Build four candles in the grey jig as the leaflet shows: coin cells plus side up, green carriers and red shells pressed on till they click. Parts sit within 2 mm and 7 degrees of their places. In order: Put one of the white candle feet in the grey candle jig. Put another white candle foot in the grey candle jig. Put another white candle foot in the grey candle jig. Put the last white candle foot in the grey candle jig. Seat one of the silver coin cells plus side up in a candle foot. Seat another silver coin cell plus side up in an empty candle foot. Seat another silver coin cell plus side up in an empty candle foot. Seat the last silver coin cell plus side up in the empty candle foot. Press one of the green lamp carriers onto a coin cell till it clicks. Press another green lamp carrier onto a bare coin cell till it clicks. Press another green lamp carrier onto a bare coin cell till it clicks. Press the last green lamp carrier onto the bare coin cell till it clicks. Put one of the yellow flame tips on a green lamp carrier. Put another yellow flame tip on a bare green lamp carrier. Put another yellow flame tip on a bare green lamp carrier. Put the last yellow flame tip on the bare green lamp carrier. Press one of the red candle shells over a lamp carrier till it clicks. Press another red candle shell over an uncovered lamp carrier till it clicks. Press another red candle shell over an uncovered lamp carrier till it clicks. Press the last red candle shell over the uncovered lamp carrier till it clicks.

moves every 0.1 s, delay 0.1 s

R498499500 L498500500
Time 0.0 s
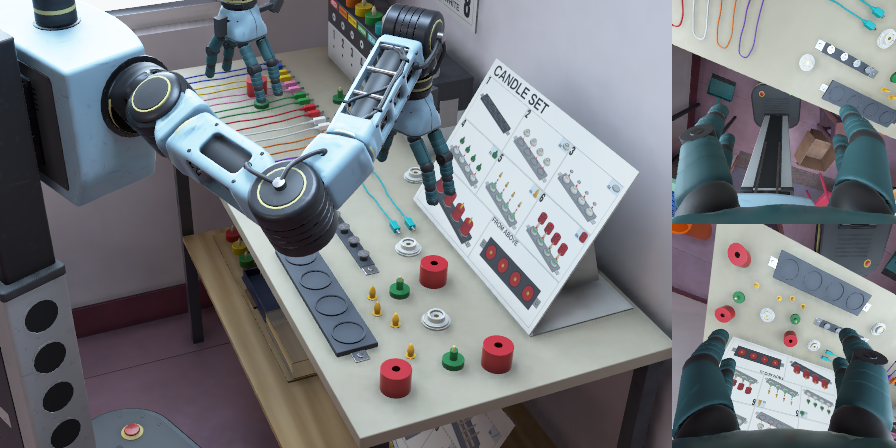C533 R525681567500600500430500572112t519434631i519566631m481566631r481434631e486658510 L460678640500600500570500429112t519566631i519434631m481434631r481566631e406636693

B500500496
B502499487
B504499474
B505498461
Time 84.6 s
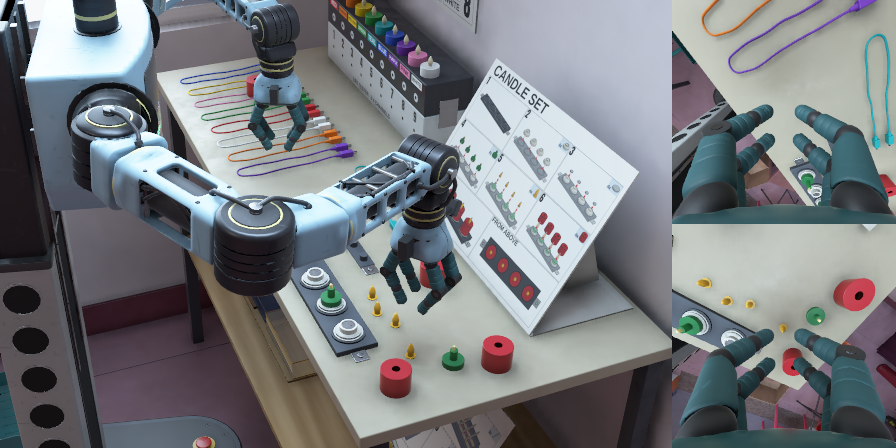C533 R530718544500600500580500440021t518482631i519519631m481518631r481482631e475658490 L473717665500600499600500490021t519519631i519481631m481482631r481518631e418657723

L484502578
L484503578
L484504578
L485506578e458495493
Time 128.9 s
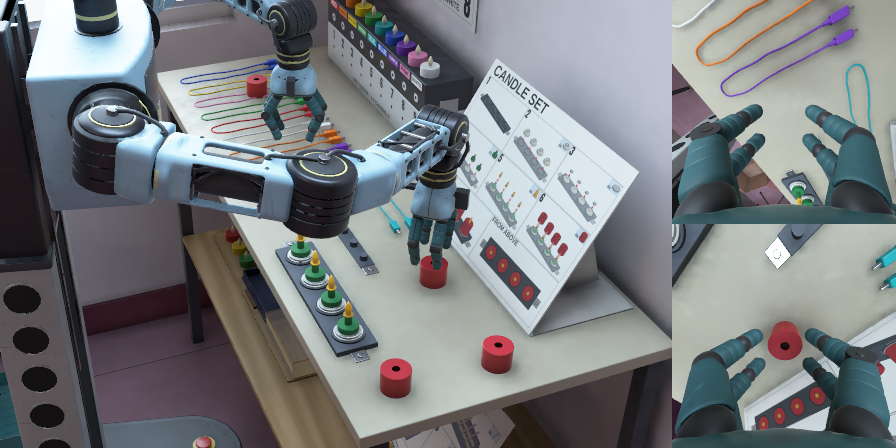C533 R539731589499600500533500594043t518470631i519530631m481530631r481470631e493665529 L481718669500600500600500490044t519530631i519470631m481470631r481530631e425658722

hold
hold
R499509500e500500503
R500518500
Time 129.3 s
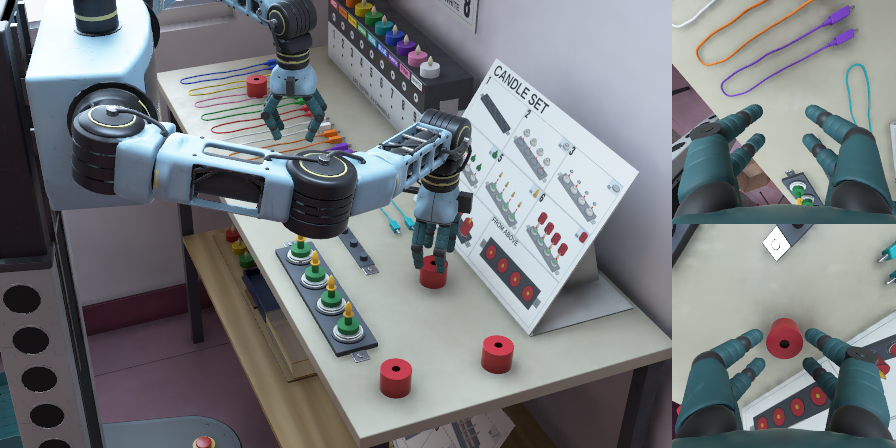C533 R540731588500600500533500594043t518470631i519530631m481530631r481470631e493665529 L480718669500600500600500490044t519530631i519470631m481470631r481530631e425658722

R500521500
R500518499t500505500i500494500m500494500r500506500
R499511499t500511500i500488500m500488500r500512500
R498506499t500511500i500488500m500488500r500512500
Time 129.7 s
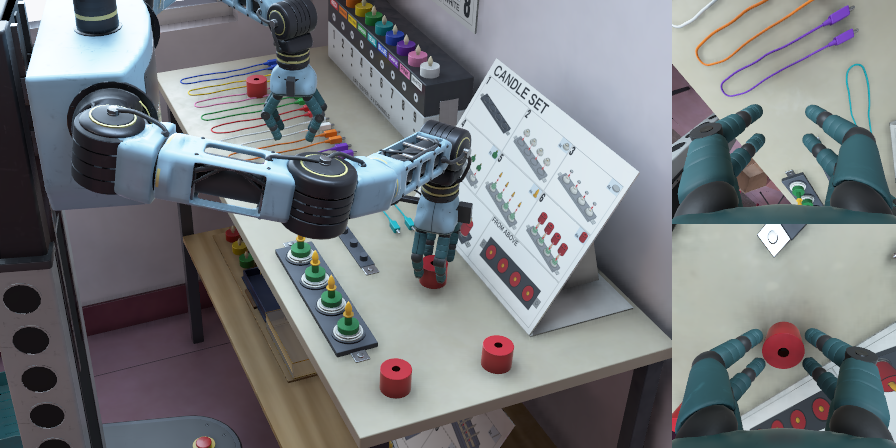C533 R540737589500600500533500594041t518471631i519529631m481529631r481471631e493667530 L480718669500600500600500490044t519530631i519470631m481470631r481530631e425658722

Rt500509500r500509500
Rt500505498i500490497m500491497r500509497
Rt500512495i500478491m500479491r500520492
R499500499t500519491i500468484m500468484r500530485
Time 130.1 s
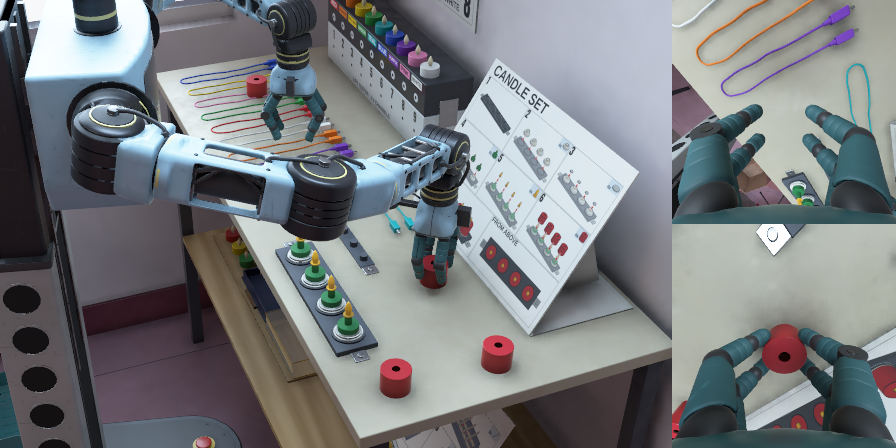C533 R540738589500600500533500594027t519479631i519522632m481522632r481479631e492667530 L480718669500600500600500490044t519530631i519470631m481470631r481530631e425658722

R497491499m500470485
R493480498i500470485
R484468498
R473460497
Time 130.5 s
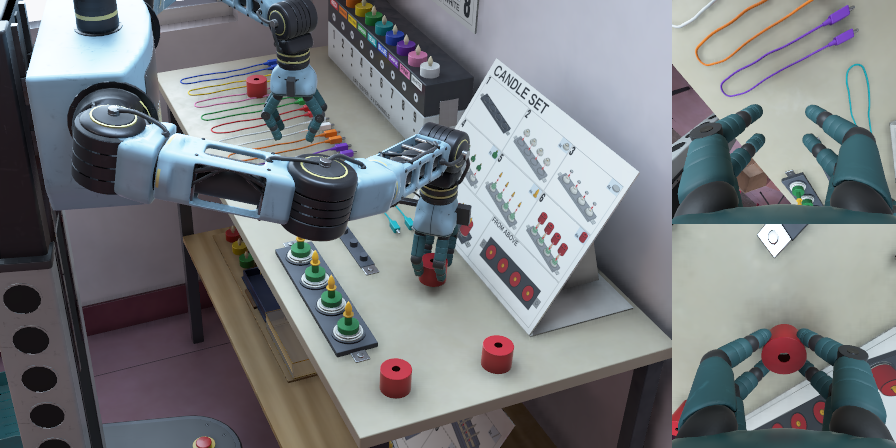C533 R540736589500600500533500594025t519480630i519521631m481520631r481479631e492667529 L481718669500600500600500490044t519530631i519470631m481470631r481530631e425658722

R462457497
R453458496
R447462495e495484474
R442467495e494484475
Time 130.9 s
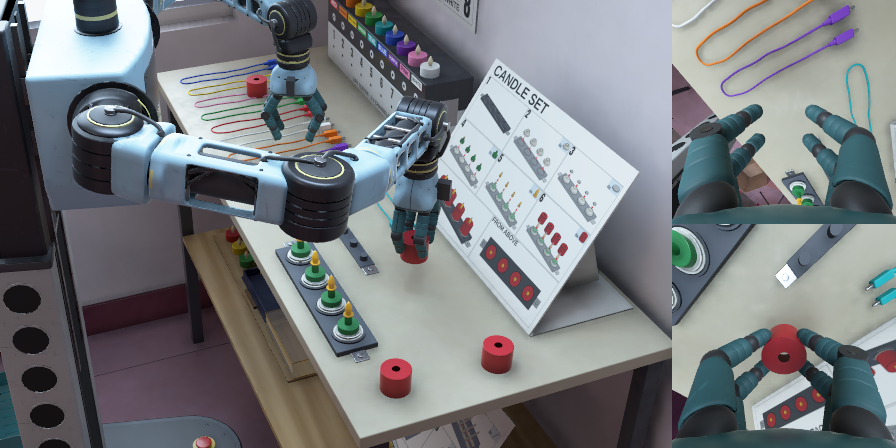C533 R528722588501600500533499594025t519480630i519521631m481520631r481479631e491660519 L480718669500600500600500490044t519530631i519470631m481470631r481530631e425658722

R438474495
R435480495
R434489494
R436500494
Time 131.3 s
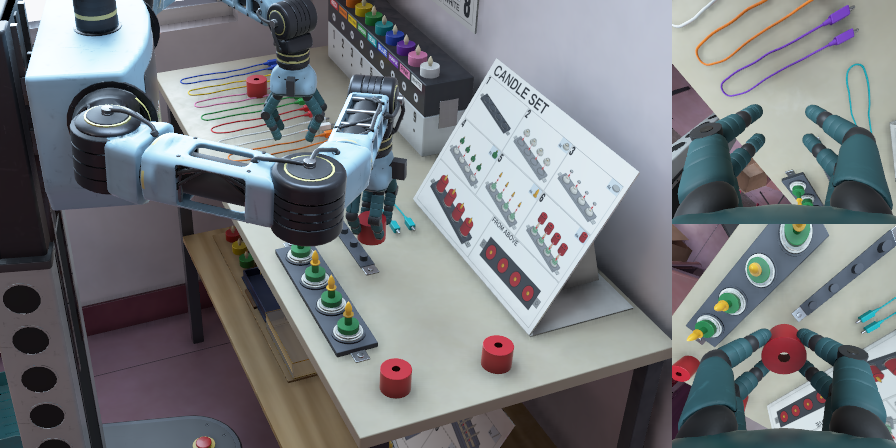C533 R509714587502600500533499594025t519480630i519521631m481520631r481479631e489657512 L480718669500600500600500490044t519530631i519470631m481470631r481530631e425658722

R446516495
R460530496
R476536497e498514499
R487533499
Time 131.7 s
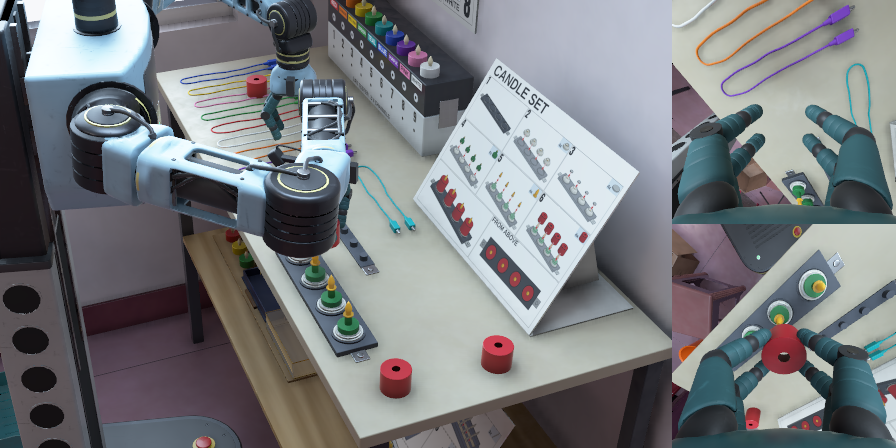C533 R493719586501600500533500594025t519480630i519521631m481520631r481479631e488661509 L480718669500600500600500490044t519530631i519470631m481470631r481530631e425658722

R494523499
hold
hold
hold
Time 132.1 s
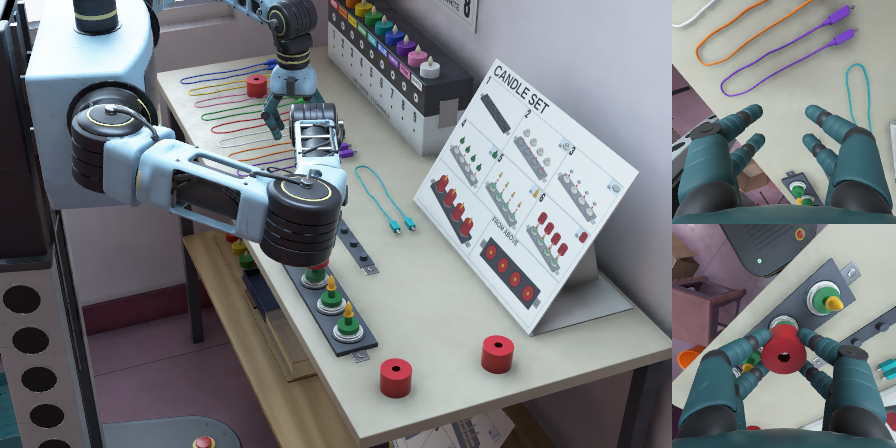C533 R491726586500600500533500594025t519480630i519521631m481520631r481479631e487663510 L481718669500600500600500490044t519530631i519470631m481470631r481530631e425658722

hold
R500506499
R500513499
R500517499
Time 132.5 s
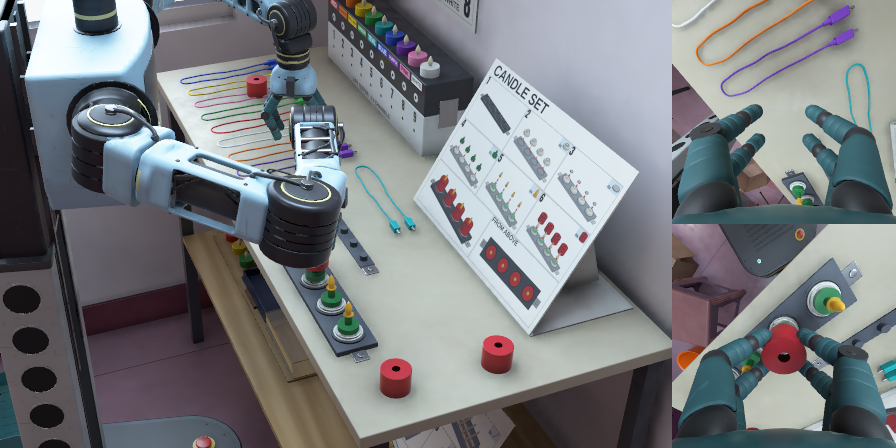C533 R491728586500600500533500594025t519480630i519521631m481520631r481479631e487664510 L480718669500600500600500490044t519530631i519470631m481470631r481530631e425658722

R500518499
R500515500
R499512500
R499510499
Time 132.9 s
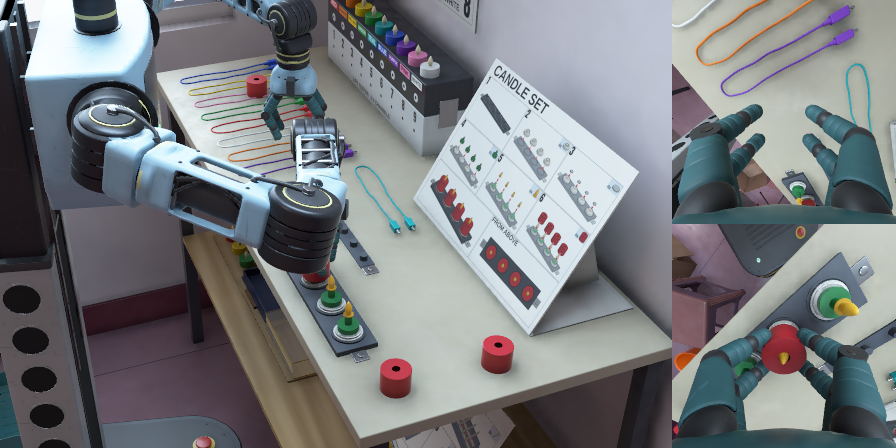C533 R491733586500600500533500594025t519480630i519521631m481520631r481479631e487666510 L480718669500600500600500490044t519530631i519470631m481470631r481530631e425658722

R499508499t499517494i501470485m501471486r501529486
R500507499
R499507499
R500508499
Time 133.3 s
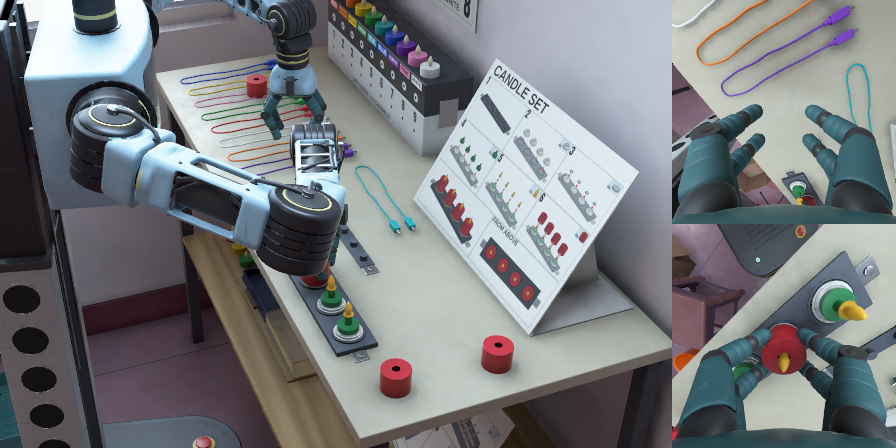C533 R491735586500600500533500594025t519480630i519521631m481520630r481479631e487667510 L480718669500600500600500490044t519530631i519470631m481470631r481530631e425658722

R500509499
Rt499518493i500471486
hold
R500508499500500500500
hold
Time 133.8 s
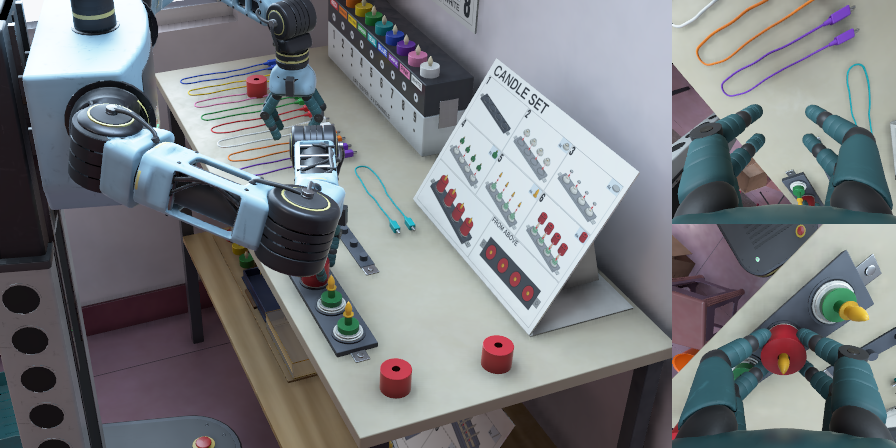C533 R491735586501600500533500595025t519479630i519520630m481520630r481479631e487667510 L480718669500600500600500490044t519530631i519470631m481470631r481530631e425658722

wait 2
R499503499
R499499499t500514495i500478491m500478491r500522491
R499498499t500505499i500492498m500492498r500508498
Rt500499500i500501500m500501500r500499500
Rt500497500i500503500m500503500r500497500
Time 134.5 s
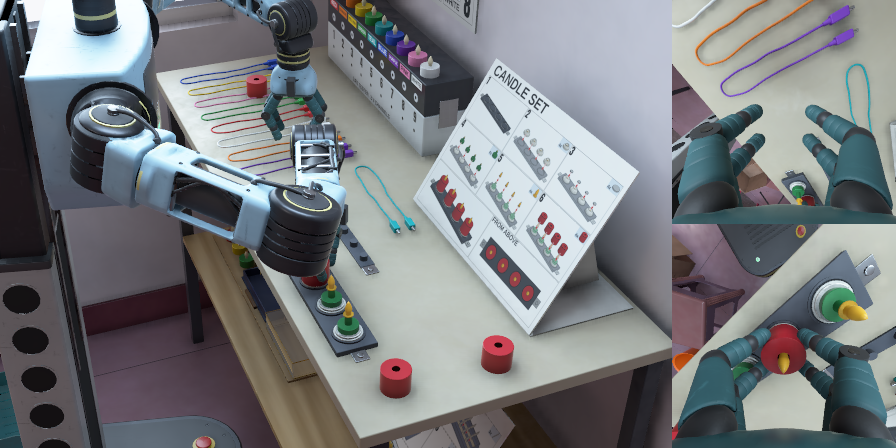C533 R491735586500600500533500595028t520478630i519522631m481521631r481478631e487667510 L481718669500600500600500490044t519530631i519470631m481470631r481530631e425658722

Rt500495500i500504500m500504500r500496500
Rt499492500i500507500m500508500r500493500
Rt499493501i500507500m500508500r500493500
Rt499497501i500504500m500505500r500496500
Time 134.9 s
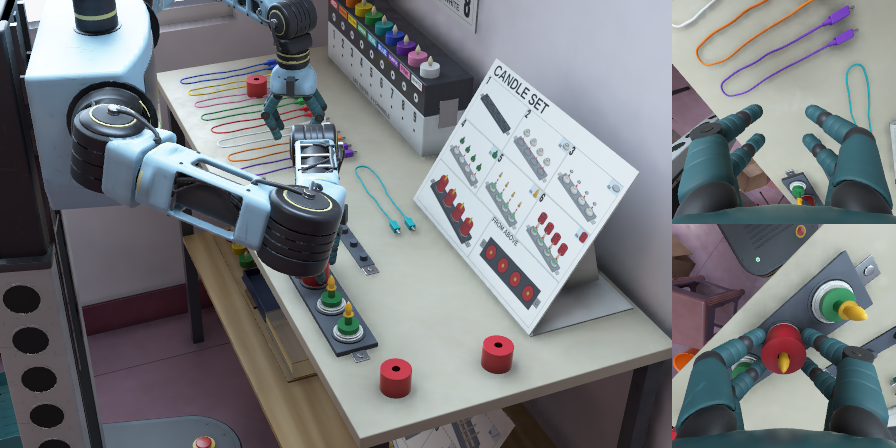C533 R491735586500600500533500594041t519471630i519528631m481528631r481472631e487667510 L480718669500600500600500490044t519530631i519470631m481470631r481530631e425658722

R499498499
R499491499
R501481498
R506469495500501499500
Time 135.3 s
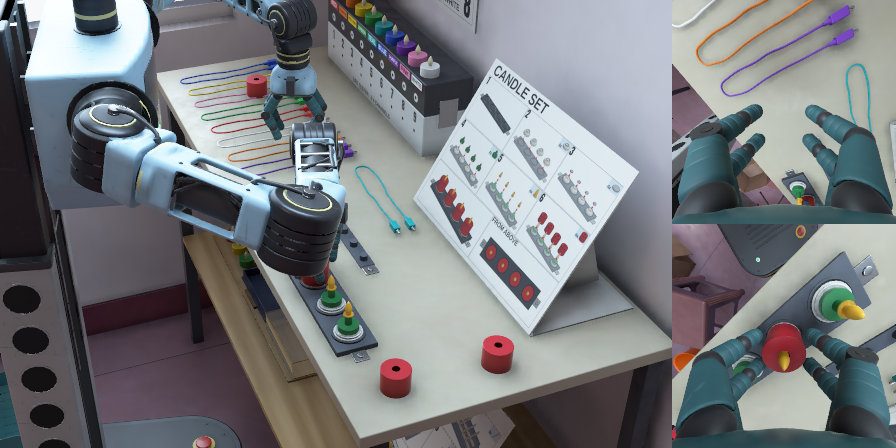C533 R491733586500600500533500594043t518470631i519530631m481530631r481470631e487666510 L480718669500600500600500490044t519530631i519470631m481470631r481530631e425658722

R514461490499502499500
R527461480499503498500
R539466471499504498500e492479480
R549476464499504498500
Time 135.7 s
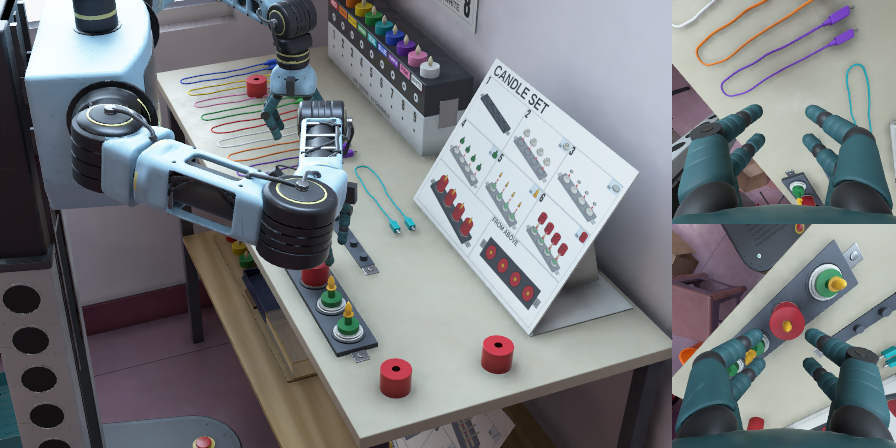C533 R498721581502600499535500594043t518470631i519530631m481530631r481470631e486660505 L480718669500600500600500490044t519530631i519470631m481470631r481530631e425658722

R554484460499504498500
R557492458499505498500
R558497458499505498500
R558502457499505498500
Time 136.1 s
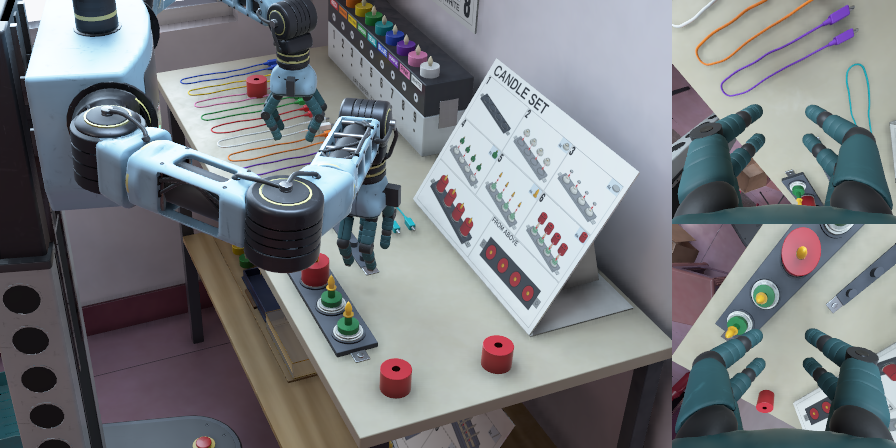C533 R516717568503600499540500592043t518470631i519530631m481530631r481470631e482657499 L480718669500600500600500490044t519530631i519470631m481470631r481530631e425658722

R558505457499504497500
R558509457499504497500
R558511458499504497500
R557514458498504497500e506501509
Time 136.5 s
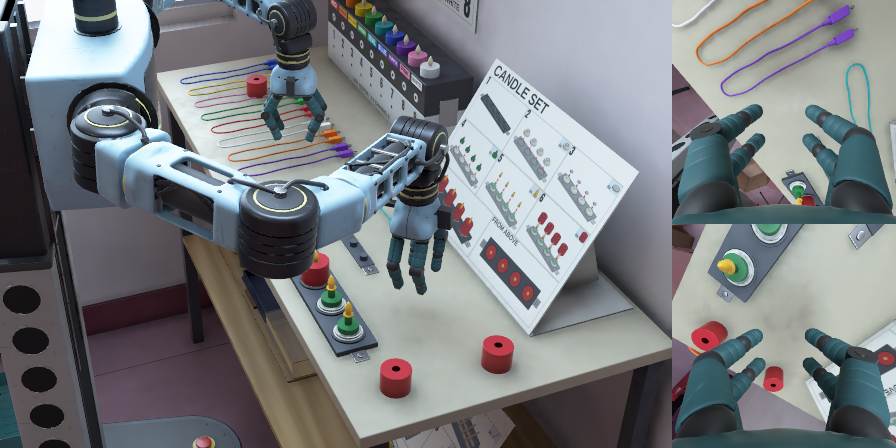C533 R535719555505600498544500590043t518470631i519530631m481530631r481470631e482658498 L480718669500600500600500490044t519530631i519470631m481470631r481530631e425658722

R556517459498504497500
R553520462498504497500
R548522465498504496500
R538524472498504496500
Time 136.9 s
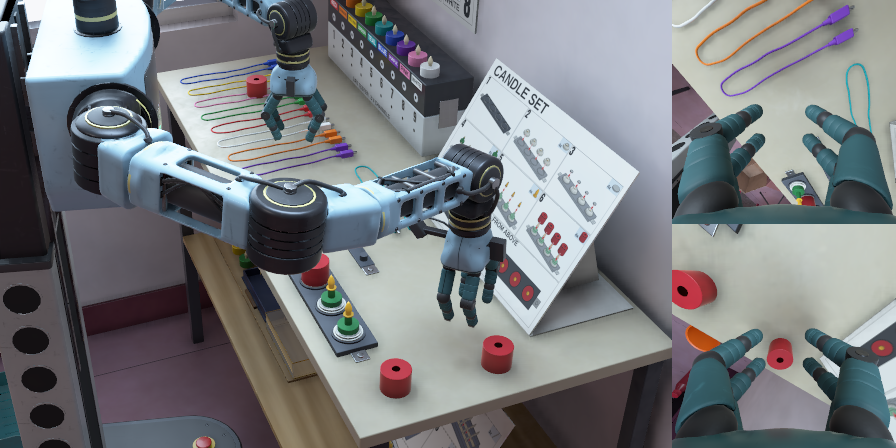C533 R552725543506600496548500588043t518470631i519530631m481530631r481470631e485660503 L481718669500600500600500490044t519530631i519470631m481470631r481530631e425658722

R527523479498504496500
R515517488
R507510494499502498500
hold
